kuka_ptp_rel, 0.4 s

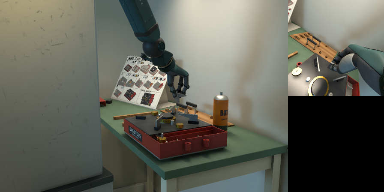R joints 82 38 111 -13 19, 171 -588 169, 22 -13 -97, -12 -99 10, 0, tips 16 40 124, 22 54 125, 5 55 125. Torso joints 728. Base. Camera -694 146 383, 81 -55 -19, -56 -83 -1

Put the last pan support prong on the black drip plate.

SET_base({forward -113.2, left -13.6, turn_left 14.32})
